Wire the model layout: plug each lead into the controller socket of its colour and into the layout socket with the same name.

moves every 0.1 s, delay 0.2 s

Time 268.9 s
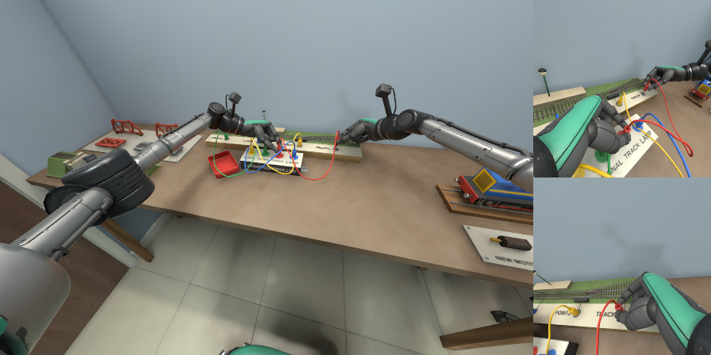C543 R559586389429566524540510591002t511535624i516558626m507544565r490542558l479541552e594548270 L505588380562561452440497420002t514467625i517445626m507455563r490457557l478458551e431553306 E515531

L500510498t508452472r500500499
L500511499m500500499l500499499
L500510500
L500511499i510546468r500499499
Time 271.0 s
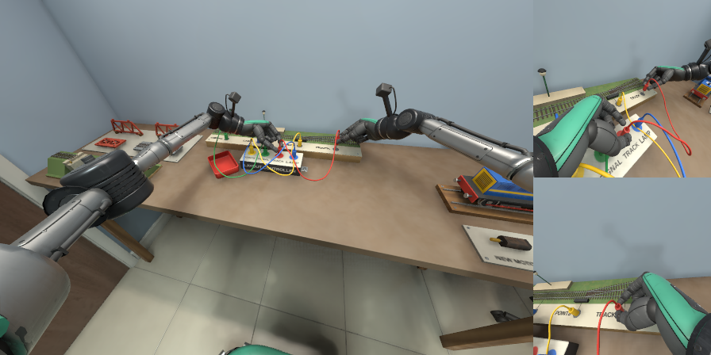C543 R559586389429566524540510591002t511535624i516558626m507544565r490542558l479541552e594548270 L505587380562561452440497420008t515470624i515436625m507457573r490460565l478460557e431554306 E515531

hold
Ll500500501
hold
L501498499
L501495499
L501494499t500496500i500505500
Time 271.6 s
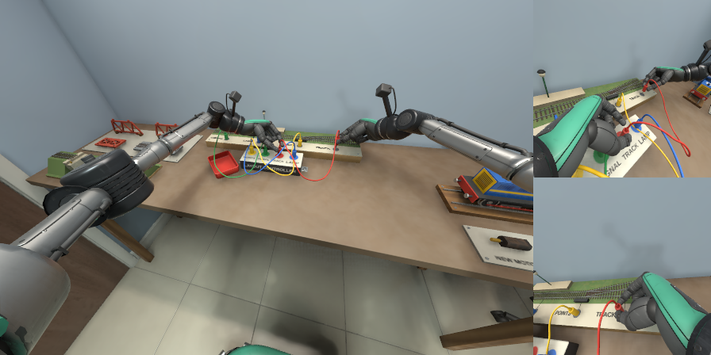C543 R559586389429566524540510591002t511535624i516558626m507544565r490542558l479541552e594548270 L505587380562561451440497420007t515469624i516437625m506457574r490460566l478460559e431553306 E515531

hold
Lt500496500i500505500
Lt500496500i501505500
Lt500496500i501505500
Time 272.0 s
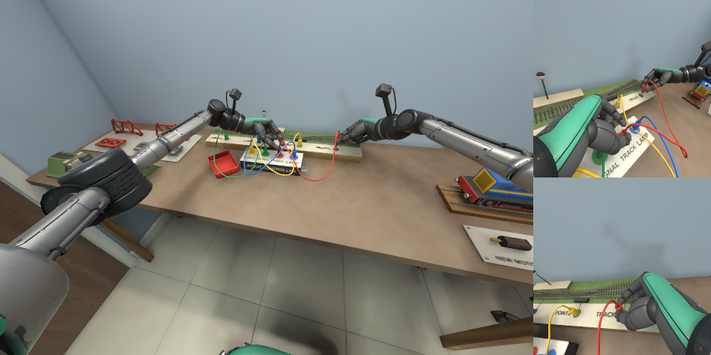C543 R559586389429566524540510591002t511535624i516558626m507544565r490542558l479541552e594548270 L506586379562561452440497420002t515466624i516441625m506457574r490460566l478460559e430553306 E515531

Lt500496500i501505500
Lt500499500
Lt500494498i501507498m500500498r500500499l501500499
Lt500491497i501509497m501500497r500500497l501500497
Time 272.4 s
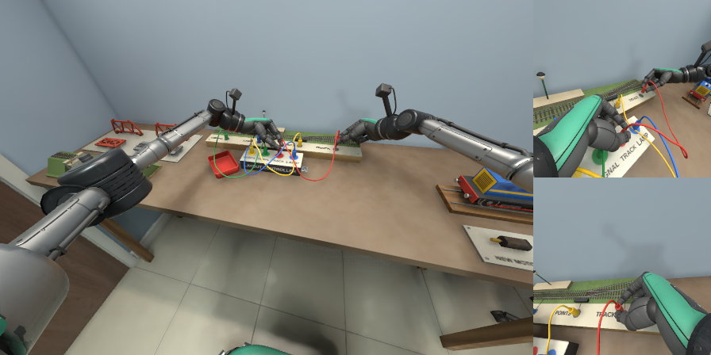C543 R559586389429566524540510591002t511535624i516558626m507544565r490542558l479541552e594548270 L505586379562561452440497420000t515464625i517445626m506457574r490460566l478460559e430553306 E515531

Li501509497
Lm500500497r500500497
L499500500m500500497r500500497l500500498
Lm500500497r500500497l500500498
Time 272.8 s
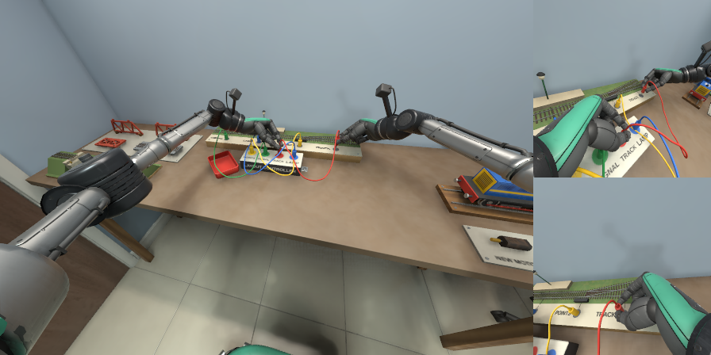C543 R559586389429566524540510591002t511535624i516558626m507544565r490542558l479541552e594548270 L505586379562561452440497420000t515463624i516447626m507457571r490460563l479460556e430553306 E515531

L499500500m500500497r500500497l500500498
Lm500500497r500500497l500499498
hold
Rt504509498i501493498 Lm500499498r500499498l500499498
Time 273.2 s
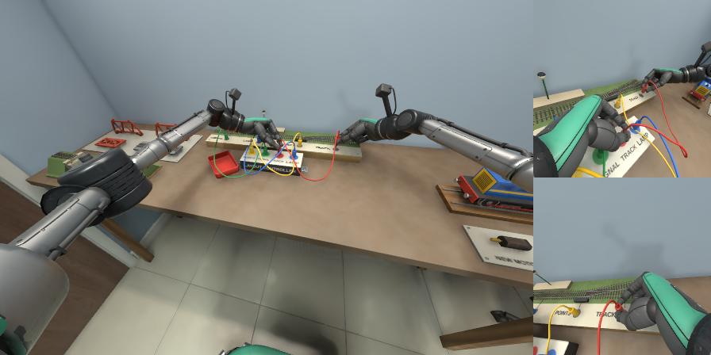C543 R559586389429566524540510591002t511535624i516558626m507544565r490542558l479541552e594548270 L505586380562561452440497420000t515463624i516447626m506456568r490460560l479460554e430553306 E515531

L500502500
L500505500
L500508499m500500499r499498499
L500511499
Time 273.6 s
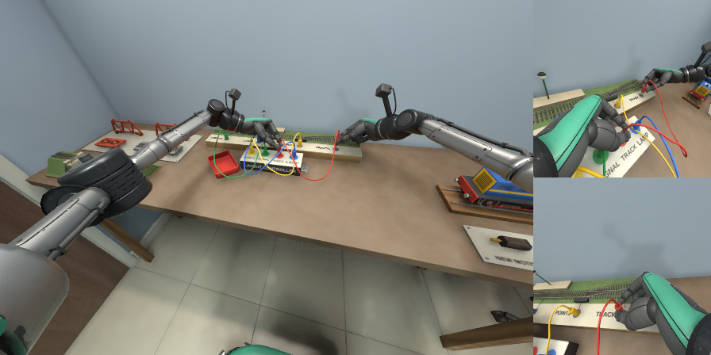C543 R559586389429566524540510591002t512535624i516559626m507544565r490542558l479541552e594548270 L505586380563561452440498420000t515463624i516447626m506455565r491459558l478459552e431553306 E515531

L500513500
L500513500
L499515499
Rt501508498 L499516499
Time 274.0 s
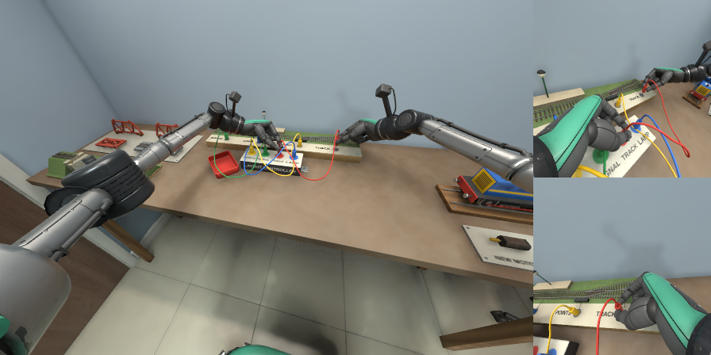C543 R559586389429566524540510591002t513535624i516559626m507544565r490542558l479541552e594548271 L505587380563561452440498420000t518464625i517447626m506456565r490457557l478459552e432554306 E515531

L499517499
L499517499
L500515500
L500516499
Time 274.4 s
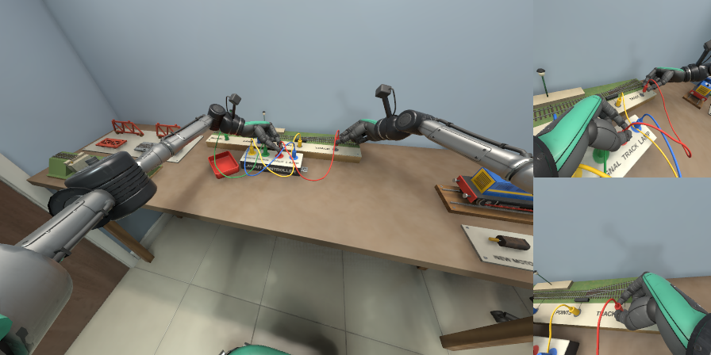C543 R559586389429566524540510591002t512535624i516559626m507544565r490542558l479541552e594549271 L505589380564560452440499420000t518464625i517447626m506456565r490457557l478459552e432555306 E515531

L500517499
L499518499
hold
hold
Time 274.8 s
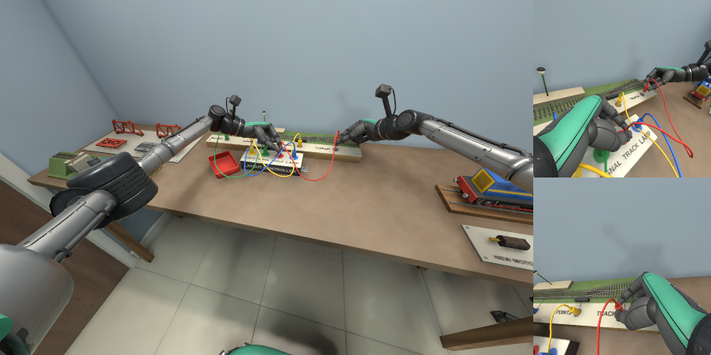C543 R559586389429566524540510591002t512535624i516559626m507544565r490542558l479541552e594549271 L505589381564560452441499420000t518464625i517447626m506456565r490457557l478459552e433555307 E515531

L500507499
L500498499
L500497499
hold
